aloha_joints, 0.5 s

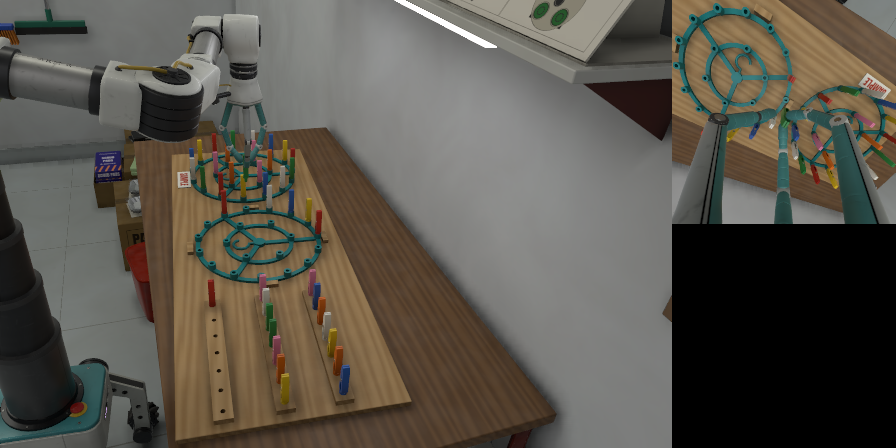R joints 78 11 -84 94 78 -94 -9, 551 90 169, 0 1 -100, 0 100 1, 16, tips 0 -21 200, 11 4 199, -10 4 199. Torso joints 490. Base. Camera 436 -1111 769, 24 81 -54, 97 -24 7
[1.356, 0.199, -1.464, 1.639, 1.358, -1.643, -0.155, 0.09, 0.000, -0.021, 0.200, 0.011, 0.004, 0.199, -0.010, 0.004, 0.199, 0.490, 0.000, 0.000, 0.000]

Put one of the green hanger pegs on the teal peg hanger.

[1.318, 0.167, -1.533, 1.581, 1.311, -1.592, -0.184, 0.01, 0.000, -0.021, 0.200, 0.004, 0.004, 0.197, -0.004, 0.003, 0.197, 0.490, 0.000, 0.000, 0.000]
